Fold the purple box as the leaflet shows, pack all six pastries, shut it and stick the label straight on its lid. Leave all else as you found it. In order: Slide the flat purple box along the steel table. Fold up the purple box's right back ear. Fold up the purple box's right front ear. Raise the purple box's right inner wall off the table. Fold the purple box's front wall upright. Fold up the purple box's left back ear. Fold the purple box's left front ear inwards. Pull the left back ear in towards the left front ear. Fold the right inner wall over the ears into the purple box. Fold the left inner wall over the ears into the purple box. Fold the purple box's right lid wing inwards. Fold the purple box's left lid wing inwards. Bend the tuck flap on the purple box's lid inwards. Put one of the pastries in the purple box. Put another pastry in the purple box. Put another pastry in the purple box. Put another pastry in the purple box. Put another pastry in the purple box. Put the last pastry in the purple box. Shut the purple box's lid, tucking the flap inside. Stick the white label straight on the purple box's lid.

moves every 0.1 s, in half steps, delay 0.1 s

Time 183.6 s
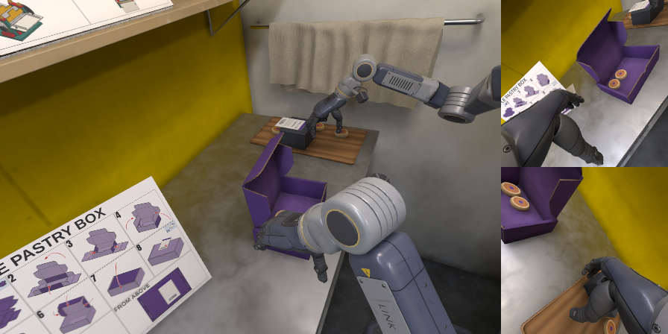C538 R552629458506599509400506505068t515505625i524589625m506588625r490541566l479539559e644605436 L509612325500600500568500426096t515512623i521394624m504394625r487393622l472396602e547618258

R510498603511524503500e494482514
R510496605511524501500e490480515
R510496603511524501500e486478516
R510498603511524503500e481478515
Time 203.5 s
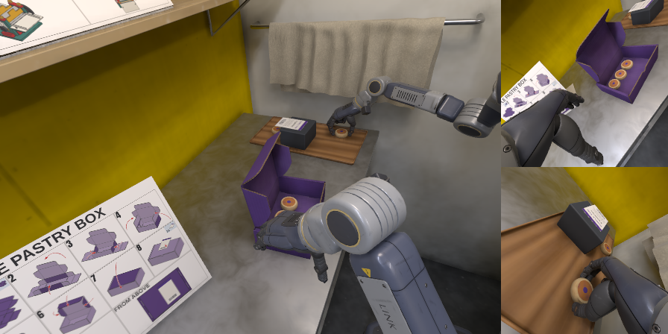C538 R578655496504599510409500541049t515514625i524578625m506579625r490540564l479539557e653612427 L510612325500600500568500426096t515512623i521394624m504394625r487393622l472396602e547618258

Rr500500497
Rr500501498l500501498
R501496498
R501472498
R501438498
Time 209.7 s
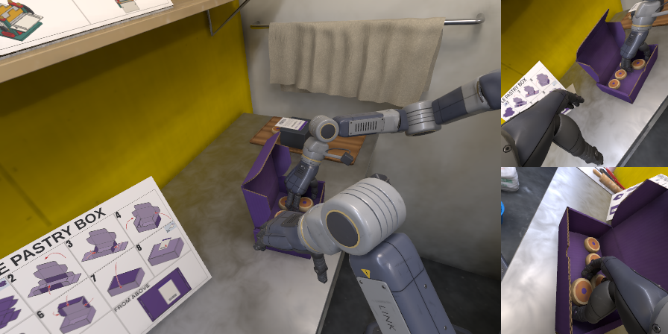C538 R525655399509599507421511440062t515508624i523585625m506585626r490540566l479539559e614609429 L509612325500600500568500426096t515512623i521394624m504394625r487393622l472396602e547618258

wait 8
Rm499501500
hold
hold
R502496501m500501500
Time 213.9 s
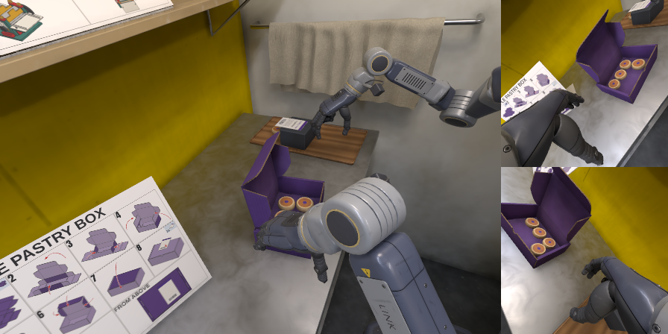C538 R553620440500600500400500501068t515505624i523588625m506588625r490540566l479539559e645607434 L509612325500600500568500426096t515512623i521394624m504394625r487393622l472396602e547618258

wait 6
B501498503
B502492513
B505484529
B508476544
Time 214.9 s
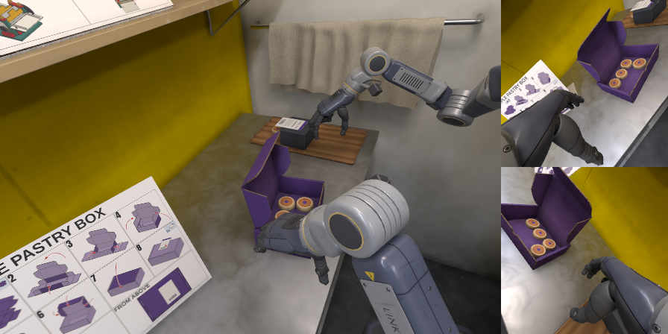C538 R550619439500600500400500498068t515505624i523588625m506588625r490540566l479539559e644607436 L510612323500600500570500428096t515512623i521394624m504394625r487393622l472396602e548618258

B511469556
B513464563
B514463567
B513464566
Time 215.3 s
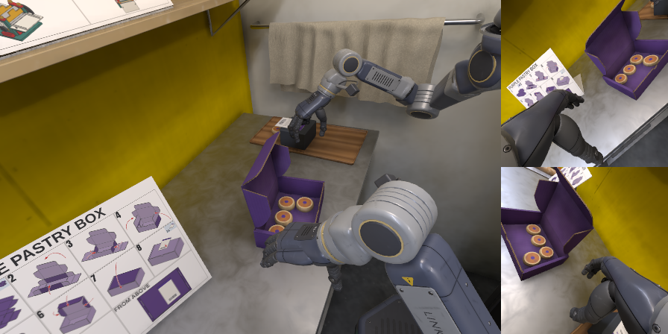C538 R532620440500600500402500480068t515505624i523588625m506588625r490540566l479539559e627607451 L513612318500600500581500442096t515512623i521394624m504394625r487393622l472396602e561618260

B512466562
B510471553
B508478541
B505486526
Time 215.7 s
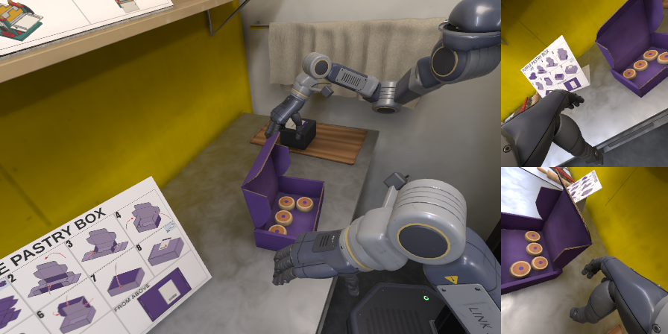C538 R514620436500600499407500463068t515505624i523588625m506588625r490540566l479539559e604607464 L518612313500600500590500457096t515512623i521394624m504394625r487393622l472396602e576618264

B502494511
hold
hold
hold
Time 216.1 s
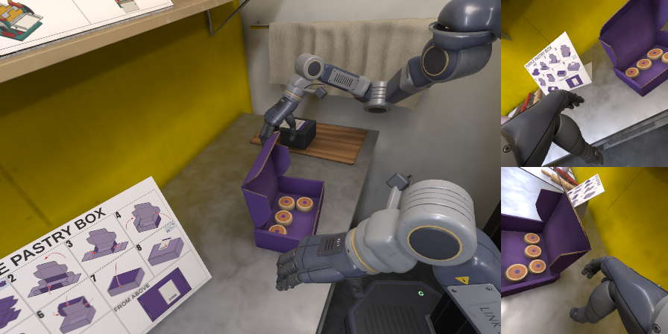C538 R511620434500600500408500460068t515505624i523588625m506588625r490540566l479539559e598607467 L519612312500600500592500460096t515512623i521394624m504394625r487393622l472396602e580618266

hold
hold
hold
hold
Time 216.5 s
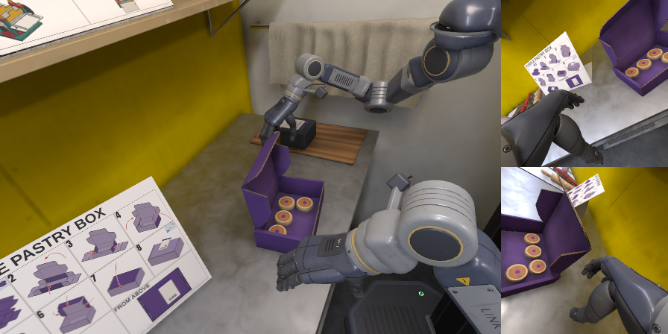C538 R511620435500600500408500460068t515505624i523588625m506588625r490540566l479539559e598607467 L519612312500600500592500460096t515512623i521394624m504394625r487393622l472396602e580618266

E488500
E462500
E428500
E400500
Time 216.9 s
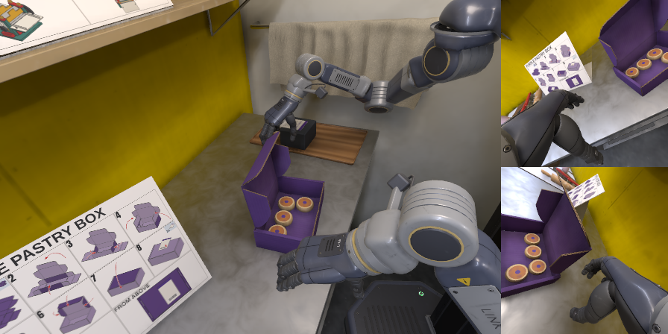C538 R511620434500600500408500460068t515505624i523588625m506588625r490540566l479539559e598607467 L519612312500600500592500460096t515512623i521394624m504394625r487393622l472396602e580618266

E386500
E391500
E413500
E448500
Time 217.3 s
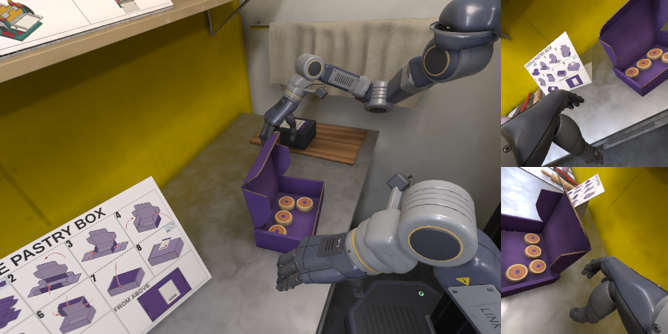C538 R511620435500600500408500460068t515505624i523588625m506588625r490540566l479539559e598607467 L519612312500600500592500460096t515512623i521394624m504394625r487393622l472396602e580618266

hold
hold
hold
hold
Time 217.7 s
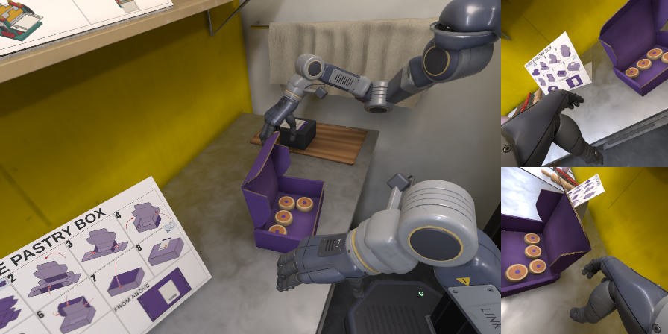C538 R511620435500600500408500460068t515505624i523588625m506588625r490540566l479539559e598607467 L519612312500600500592500460096t515512623i521394624m504394625r487393622l472396602e580618266

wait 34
R504498502
R510500520503506501500
R515504540504512500500
R519506559504516500500
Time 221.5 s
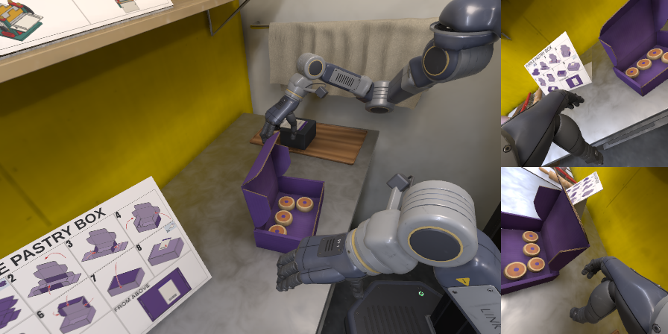C538 R512620438500600501407500463068t515505624i523588625m506588625r490540566l479539559e600607467 L519612312500600500592500460096t515512623i521394624m504394625r487393622l472396602e580618266

R523506573507520500500
R527508584509524499500e541502503
R529508592509526499500e541500503
R530508596510528501500e539502500
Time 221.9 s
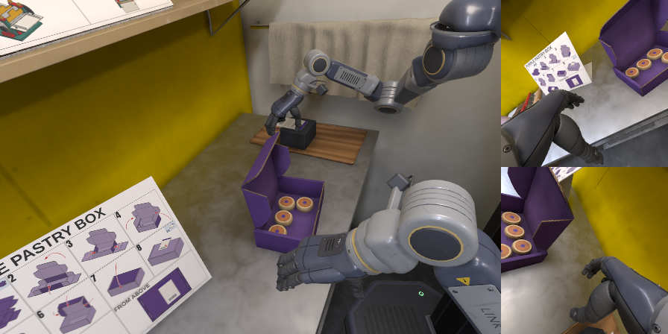C538 R517622455501600506402502479068t515505624i523588625m506588625r490540566l479539559e607609467 L519612312500600500592500460096t515512623i521394624m504394625r487393622l472396602e580618266

R530510596510528501500e536504497
R531510595509528499500e529500499
R530508596509528499500e525498499
R530508596512528500500e522498501
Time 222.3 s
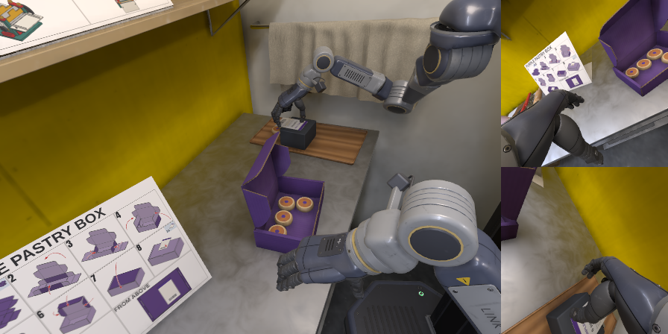C538 R524624477503599512400503500068t515505624i523588625m506588625r490540566l479539559e616609467 L519612312500600500592500460096t515512623i521394624m504394625r487393622l472396602e580618266

R530510596512528500500e519498500
R530508596510528501500e515496502
R530508596509528499500e511494503
R530510596509526499500e508492505
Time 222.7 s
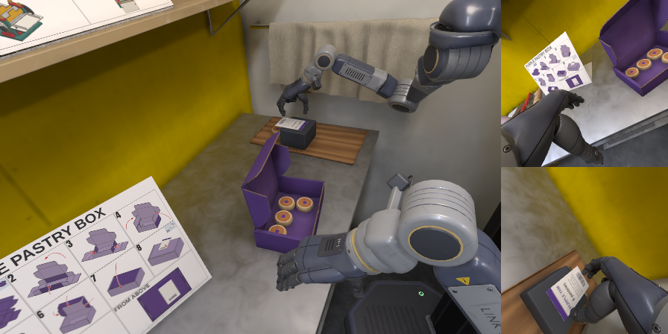C538 R530626499506598519402502522068t515505624i523588625m506588625r490540566l479539559e620608467 L519612312500600500592500460096t515512623i521394624m504394625r487393622l472396602e580618266

R529512592510526501500e505494504
R523524570509520499500e503502498
R514536543506512499500e502510492
R506526518503506501500
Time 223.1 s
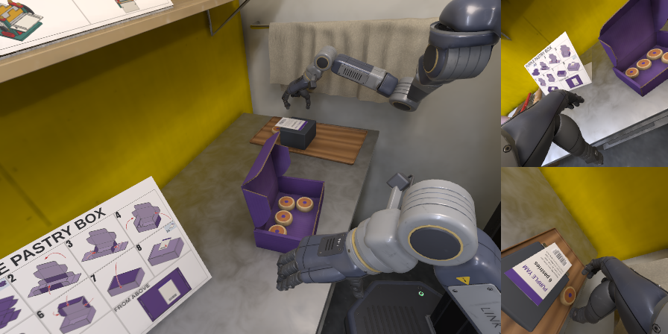C538 R536631517510597523408501538068t515505624i523588625m506588625r490540566l479539559e621607467 L519612312500600500592500460096t515512623i521394624m504394625r487393622l472396602e580618266

hold
hold
hold
hold
hold
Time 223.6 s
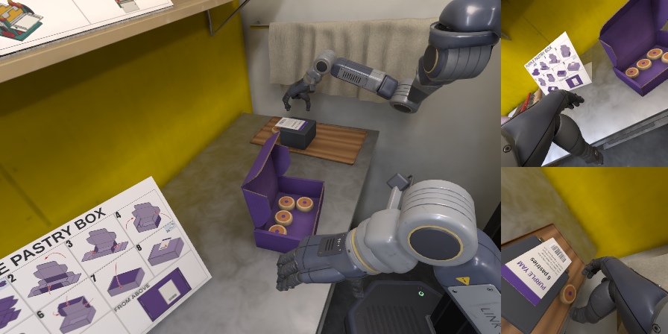C538 R536634519510597523408500540068t515505624i523588625m506588625r490540566l479539559e622609466 L519612312500600500592500460096t515512623i521394624m504394625r487393622l472396602e580618266

R501498497
R501498495
hold
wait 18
R500524512
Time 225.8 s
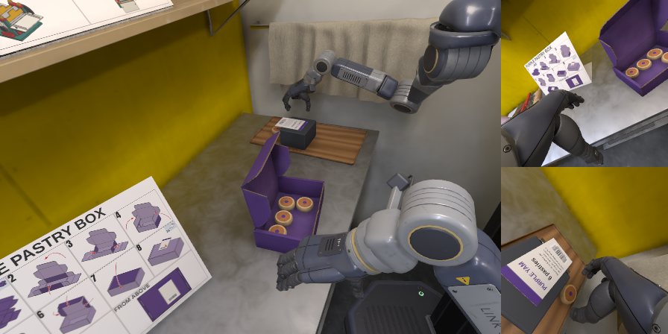C538 R536634518510597523408500540068t515505624i523588625m506588625r490540566l479539559e622609466 L519612312500600500592500460096t515512623i521394624m504394625r487393622l472396602e580618266

R501550525t500503500i500497500m500497500
R500562528t500505500m500498500r500500499l500500499
R502564527t500502500m500498500r500501500l500500501
R504558519t500504500i500498500m500498500l500500499e498508492
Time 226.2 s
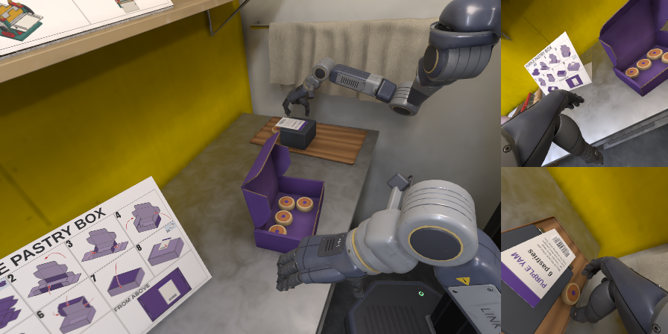C538 R536643523510597523408500540064t515507624i523586625m506587625r490540566l479539559e620611465 L519612312500600500592500460096t515512623i521394624m504394625r487393622l472396602e580618266

R505546509t500504500i500495500m500496500r500500501l500500501
R504530502i500495500m500495500
R503518501t500504500i500495500m500495500
R502508499t500504500i500495500m500495500
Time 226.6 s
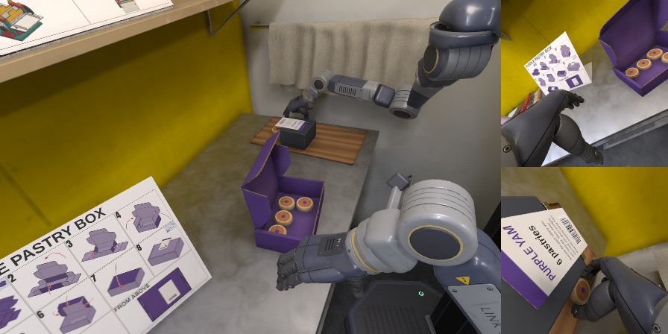C538 R536654526510597523408500540056t515512624i523582625m506583625r490540566l478539560e620613463 L519612312500600500592500460096t515512623i521394624m504394625r487393622l472396602e580618266

R501504497t500504500i500495500m500495500
Rt500504500i500495500m500495500
Rt500501500i501500500m500499500
Rt501506500i500499500m500498500r500500497l501500498
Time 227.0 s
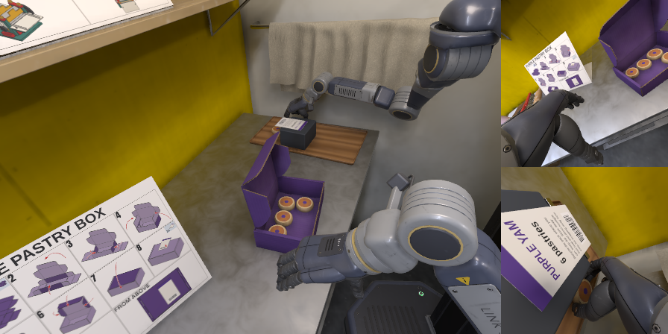C538 R536655526510597524408500540049t515514624i523577625m506579625r490540567l478539560e620613462 L519612312500600500592500460096t515512623i521394624m504394625r487393622l472396602e580618266

Rm500499499l501500497
Rt501507499i499497500m500497499r500500497
Ri500496500m500496499r500500497l500500497
Rr500500497
Rr500500497l500500498
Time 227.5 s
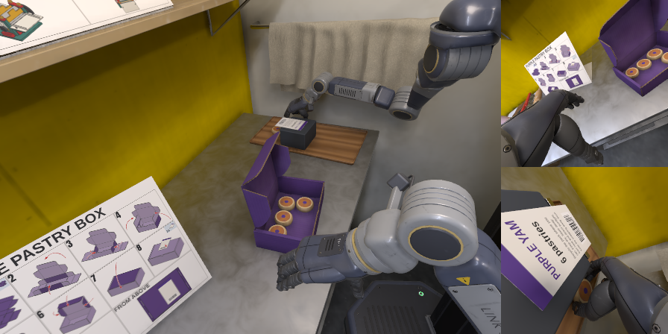C538 R536655526510597523408500540047t515516624i524577625m506579625r490540563l479539557e620613462 L519612312500600500592500460096t515512623i521394624m504394625r487393622l472396602e580618266

hold
Rr500501498l500501498
hold
R502480496
R499444491
R499414482t500505500i500497500m500497500r500501499l500501500
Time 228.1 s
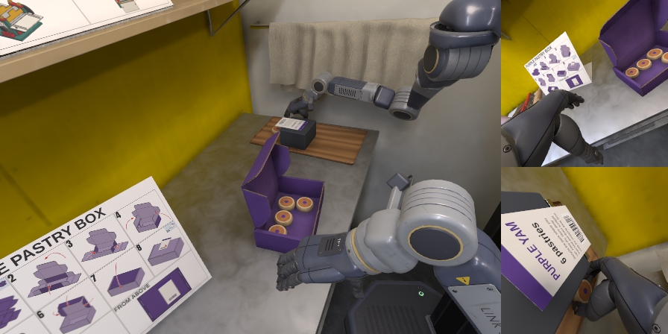C538 R536654525510597523408500540044t515517624i524575626m506577625r490541559l478540554e620613462 L519612312500600500592500460096t515512623i521394624m504394625r487393622l472396602e580618266

R500400472t500504500i500497500m500497500e505474525
R504406456500498500500t500503500m500497500e510476520
R505436450497494499500t499502501i500495500m500496501r500499507l501498506
R503474470t499502501i500495500m500496501
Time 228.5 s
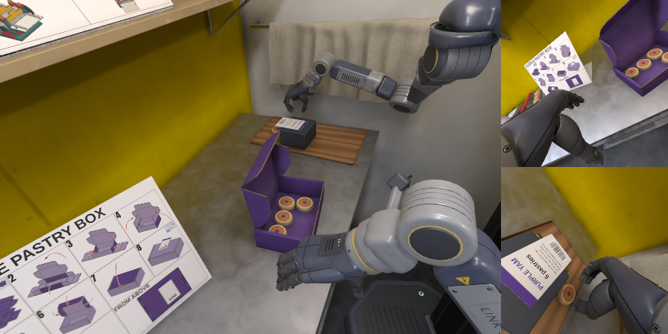C538 R536634519510597524408500539035t516523624i524572625m506573625r490542559l478541554e622609466 L519612312500600500592500460096t515512623i521394624m504394625r487393622l472396602e580618266

Rt499503501i500495500m500496501
Rt500505500i500495500m500495500
R502498499t500506500i500495500m500494500
Rt500506500i500495500m500494500
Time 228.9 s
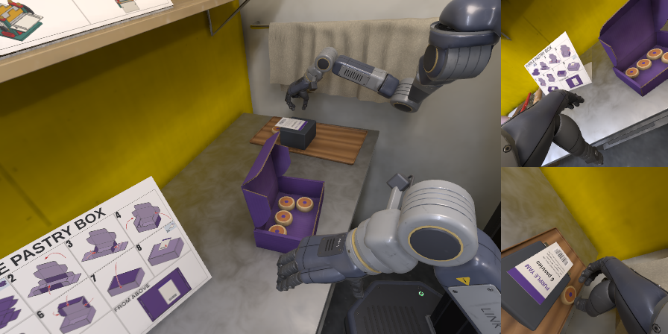C538 R536631516510597523407500537026t515526625i524566625m506568626r490541565l479539559e622608467 L519612312500600500592500460096t515512623i521394624m504394625r487393622l472396602e580618266

Rt500505500i500494500m500494500
Rt500505500i500494500m500494500
Rt500506500i500494500m500494500
Rt500506500i500494500m500494500
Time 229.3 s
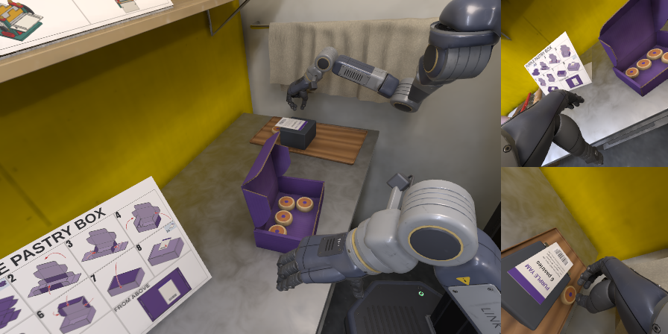C538 R536631516510597523407500537013t515532625i524559626m506561626r490541566l479539559e622608467 L519612312500600500592500460096t515512623i521394624m504394625r487393622l472396602e580618266

Rt500506500i500494500m500494500
Rt500506500i500494500m500494500
Ri500497499m500497499
Rt500506498i499496498m500496498l500501499
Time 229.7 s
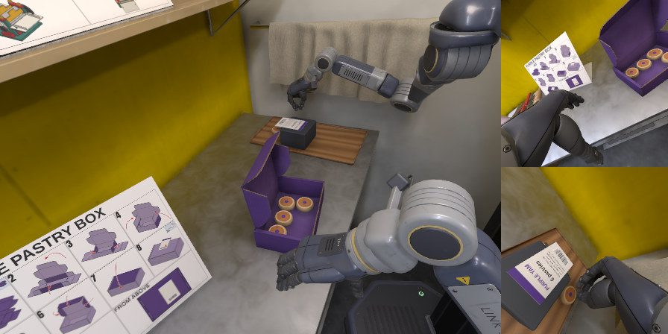C538 R536631516510597523407501537000t515539625i524553626m506553626r490541566l479539559e622608467 L519612312500600500592500460096t515512623i521394624m504394625r487393622l472396602e580618266

Rt500506498m500496498r500500497l500500498
Rt501505498m500497499l500500497
Rl500500498
Rr500500498l500501498
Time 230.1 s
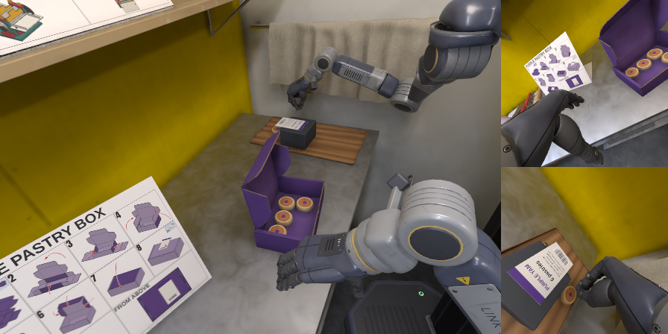C538 R536631516510597523407500537000t514541625i523548625m506551625r490541564l479539558e622608467 L519612312500600500592500460096t515512623i521394624m504394625r487393622l472396602e580618266

Rt501505499r500500499l500501499
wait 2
Ri500501500m500499500l501500501
Rr500500501
Rt501504498i501502500
hold
Rl500500501
Rt501505499
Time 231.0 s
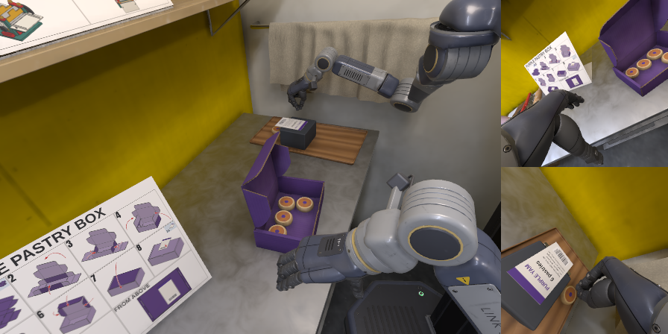C538 R536631516510597523407500537000t514540624i523548625m506550625r490541563l479540557e622608467 L519612312500600500592500460096t515512623i521394624m504394625r487393622l472396602e580618266

Ri500501500m500498499l500500499
Rr500500499l500500499
Rt500504498i500502500m500499499
Rt500504498r499500500
Rr500500501l500500501
Rt501506499i501501500m500498500l501500500
Rr500501499l500500499
hold
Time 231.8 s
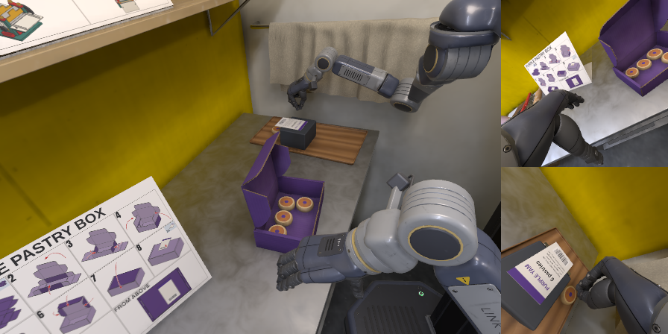C538 R536631516510597523407500537000t514540624i523548625m507550625r490540563l479540557e622608467 L519612312500600500592500460096t515512623i521394624m504394625r487393622l472396602e580618266

Rt500504499i500502500m499499499
Rt500503499i500503500m499500499r500499501l500500501
Rr500499502l501500502
Rt501505498i501502500m500499499
hold
Rt501506498l500500499
Ri500501500m500498500r500500499
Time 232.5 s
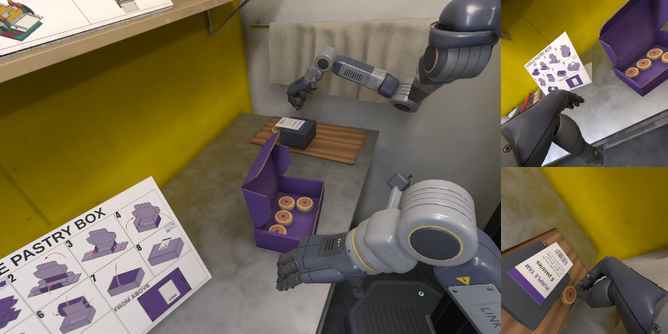C538 R536631516510597523407501537000t514541624i524548625m506551625r490540564l479540558e622608467 L519612312500600500592500460096t515512623i521394624m504394625r487393622l472396602e580618266

hold
Rt501505499
hold
Rt501505499i501502500m500499499
Rt501504499
Rr500500501l500500501
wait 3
Rr500500501
hold
Rl501500501
hold
Rt500498500i502509502m500505501
R503500501501500502500t500482501i502523503m501519502r500500501
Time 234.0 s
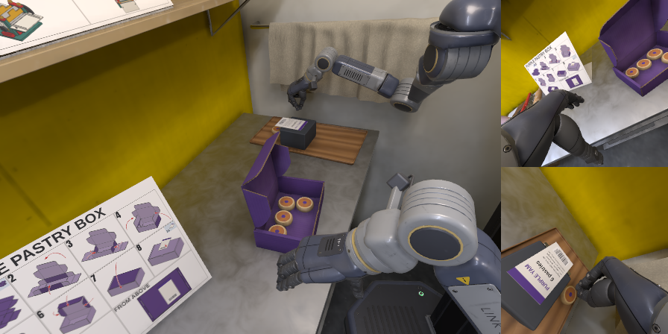C538 R536631516510597523407500537000t514541625i524548625m506550625r490540565l479540558e622608467 L519612312500600500592500460096t515512623i521394624m504394625r487393622l472396602e580618266

Rt500469500i503533502m501530502l500499501
R501502502501502502500t501470500i500531500m500529500r500500501
Rt500478499i499522498
Rt501490499i498511498m499511498
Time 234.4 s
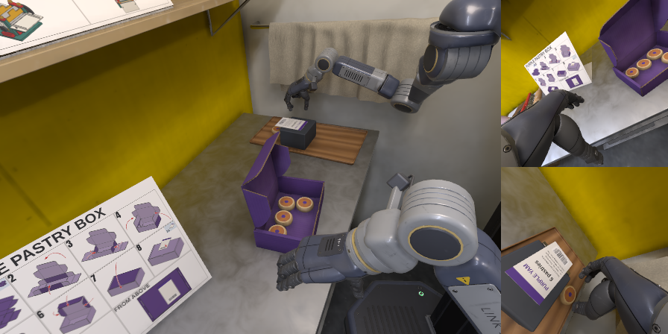C538 R536631516509597523407499538047t514515626i526577628m507577627r490540565l479539559e622609466 L519612312500600500592500460096t515512623i521394624m504394625r487393622l472396602e580618266

R503500501501500502500
R503502501i499502499m500504499
R503502501
R501500502501500502500
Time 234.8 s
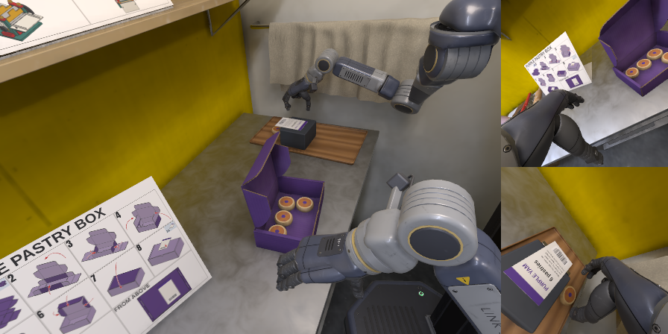C538 R536632517508597524408498538067t515506625i524588626m506588625r490540566l479539559e622609466 L519612312500600500592500460096t515512623i521394624m504394625r487393622l472396602e580618266

R501500502499502503500
hold
R502500499501500502500
R500502500
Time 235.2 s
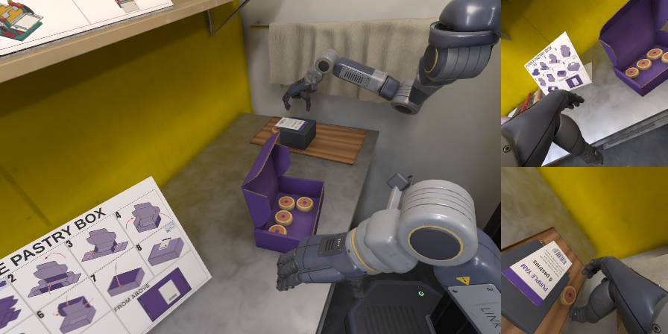C538 R536632517507597523408498539068t515505625i524589625m506589625r490540566l479539559e622609465 L519612312500600500592500460096t515512623i521394624m504394625r487393622l472396602e580618266

R501502502501500502500
hold
R503500501501502502500
R503500501
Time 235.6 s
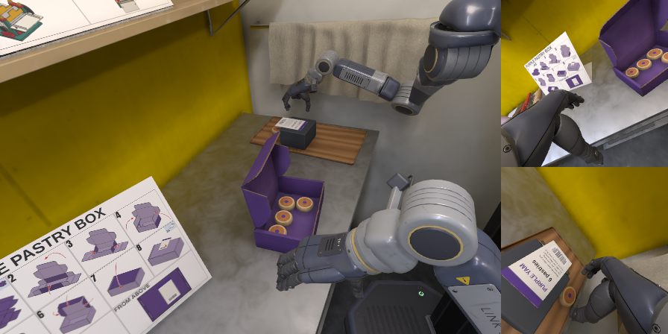C538 R536633518506597524408496539068t515505625i524589625m506589625r490540566l479539559e623610465 L519612312500600500592500460096t515512623i521394624m504394625r487393622l472396602e580618266

R503500501
R503502501
R501508502
R501514506501500502500
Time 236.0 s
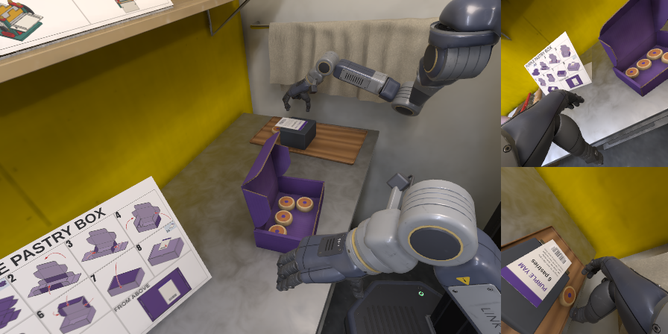C538 R536634518506597524408496540068t515505625i524589625m506589625r490540566l479539559e623610464 L519612312500600500592500460096t515512623i521394624m504394625r487393622l472396602e580618266

R501536518
R501562529t500501500i500498500m500498500
R500570528t500503500
R505566520t500501500i500499500m500499500e498510489
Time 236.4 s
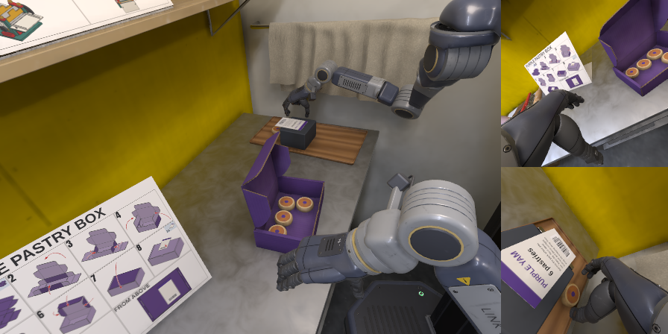C538 R536644523506597524408495540067t515506625i524588625m506588625r490540566l479539559e622612463 L519612312500600500592500460096t515512623i521394624m504394625r487393622l472396602e580618266

R506550510t500504500i500495500m500495500e500508493
R505534504t500504500e500506493
R503520501i500495500m500495500
R502510499t500504500i500495500m500495500
